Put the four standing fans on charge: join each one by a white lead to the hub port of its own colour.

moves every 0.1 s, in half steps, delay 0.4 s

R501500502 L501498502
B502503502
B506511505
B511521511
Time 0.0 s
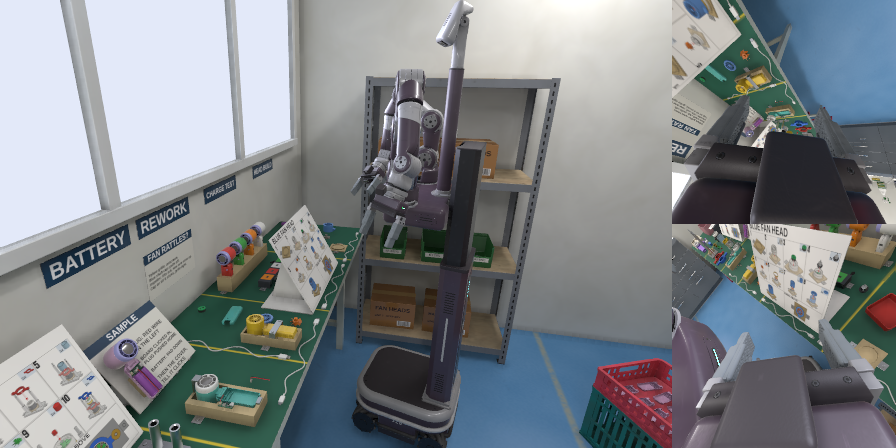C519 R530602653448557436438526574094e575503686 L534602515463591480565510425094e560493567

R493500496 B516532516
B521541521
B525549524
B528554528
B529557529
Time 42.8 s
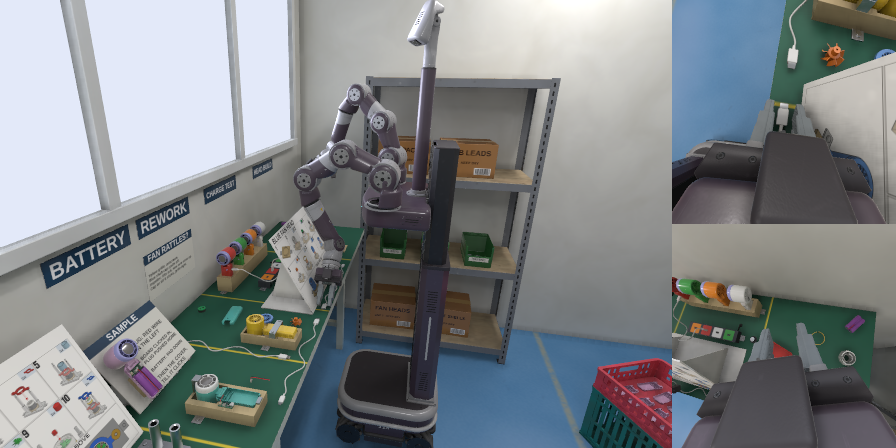C519 R459605703429570490485500599036e528503694 L495680550486572432402500520028e479574596

R502498499498500501500 L500498500
R501498498490504501500 L501488502
R501498498481510499500 L500474506
R503500497477514499500 L495452518
R507502496473514500503 L489430534499502502500
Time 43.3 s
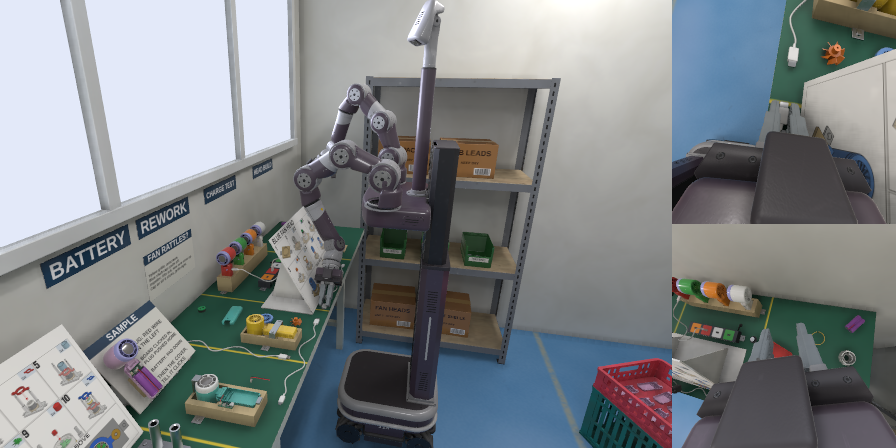C519 R459605703429570489485500599036e528503694 L495680550486572432402500520015e479574597

R512506497468516499500 L483412557494506508500
R515510496466516497500 L479404579491510513500
R521518494463518496500 L477402600489512514500
R525522493461518495500 L477400615488514516500
R532526495458518493500 L488400622488514516500
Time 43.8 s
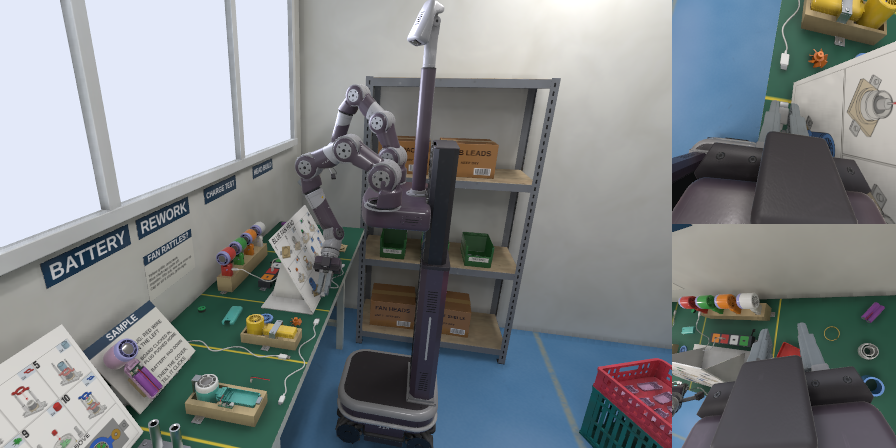C519 R460606702428567482497523597039e527505697 L493665558483571431402497522015e483559608

R536530496456520492504 L499400625487516512500
R542536494455522490500 L516402625488518510500
R546538495455520488500 L529402621488518508500
R551538496454520484500 L542404615489520505500
R553538497453522482500 L550404608490522501500
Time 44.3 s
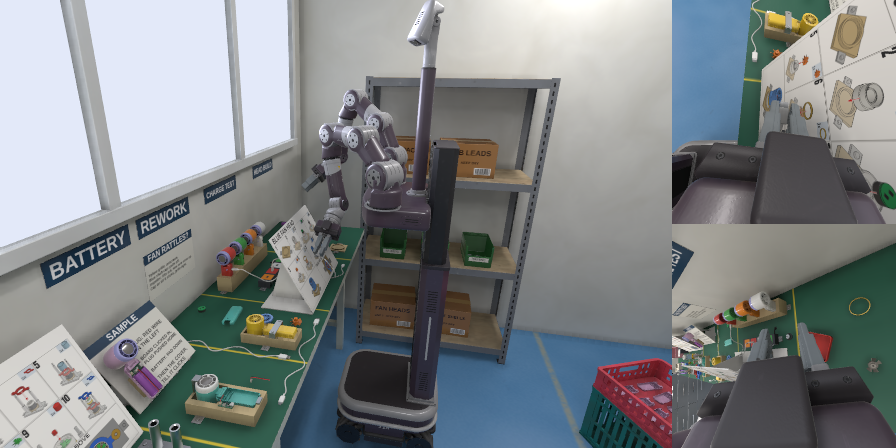C519 R467613701428562470516557581043e525511706 L488638589464560429407488536015e507535635

R555538494453524481500 L548404592493522496500
R556538492452524479503 L540404580494524493500
R557534488453524476500 L526406567496524493500
R556530486453522476500 L509408560497524490500
R553526482453524474500 L492408557499526490500
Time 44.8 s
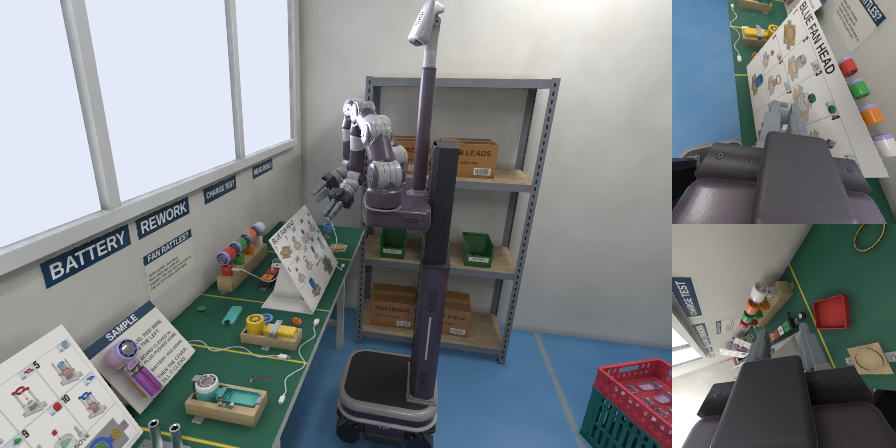C519 R481624701429557459539581544043e526522721 L498613619449554433417489555015e534516637

R550526479454524472500 L477406557499526490500
R547522474454524472500 L468406561499524490500
R542518471454524472503 L463408567501522489500
R533516470456522471500 L460408570502520491500
R526514469458522471500 L461410572502518493500
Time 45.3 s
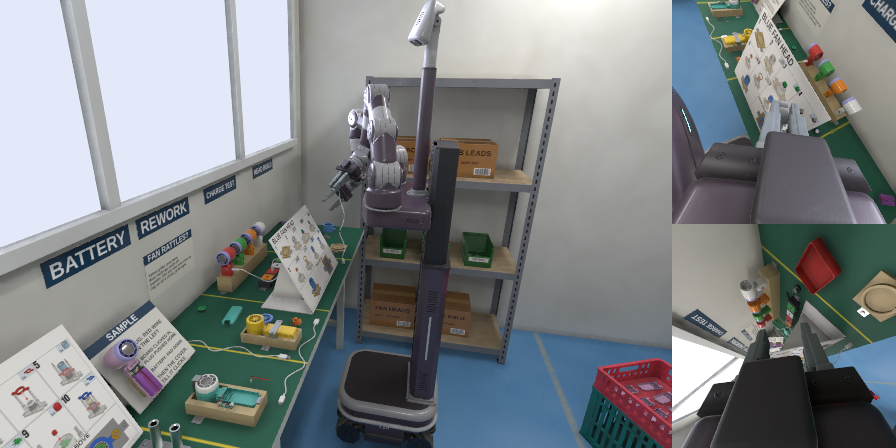C519 R497634697432553449565575492046e532534733 L498586638439559447433497574015e541502624

R519512472461522472500 L464424569501512498500
R511510474462520471500 L467444566502506499500
R503510476465518473500 L469466559
R498508480465518475500 L471484552
R498506486468518476500 L479494542
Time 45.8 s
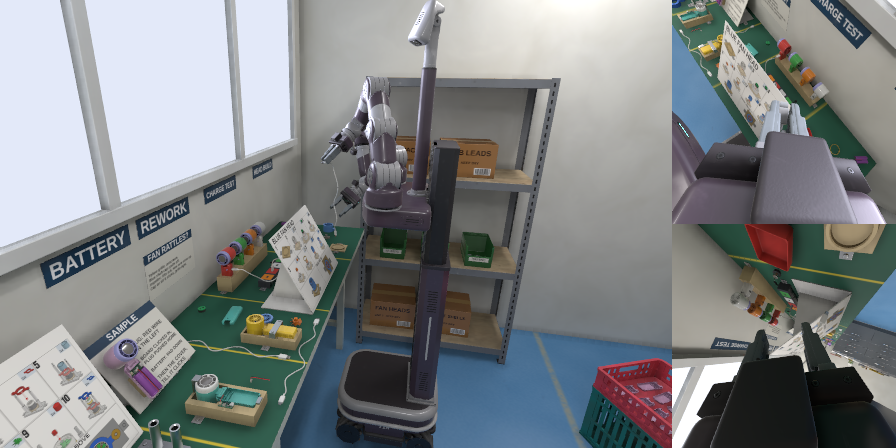C519 R504638690434549443575545451049e536543739 L489564656437564457444501583015e539499619

R500502492473516479500 L484498532
R501498496475514480500 L489500520
R501498496478512483500 L495500510
R501498496487506491500 L499498502
hold
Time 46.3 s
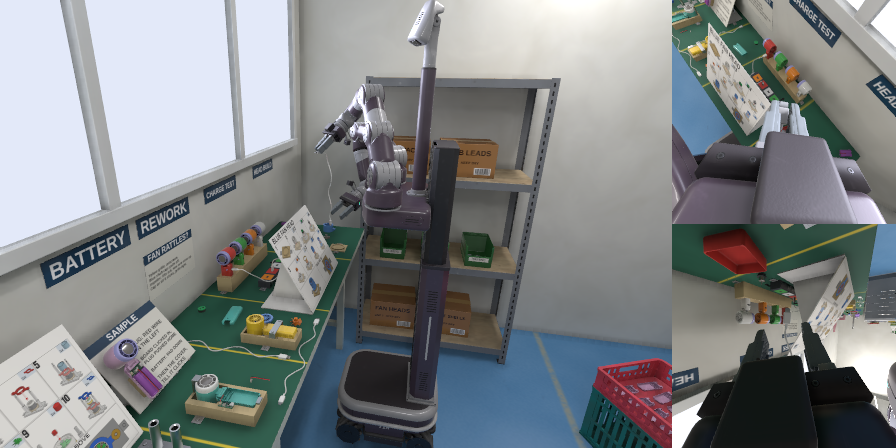C519 R504640686435546440572513432049e533547740 L483561668437565457444501583015e536505629

hold
hold
hold
hold
L503498495
